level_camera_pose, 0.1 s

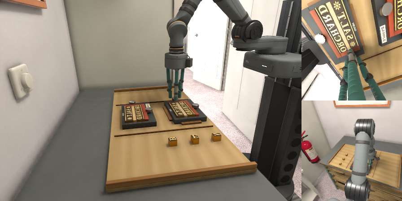R 107 318 852, 0 100 0, -87 0 -48, 35. Base. Camera 1182, -1 37 93, 100 3 0
R527580463500600500413500452035 B500500500

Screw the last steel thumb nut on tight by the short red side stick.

R526580463500600500409500458022
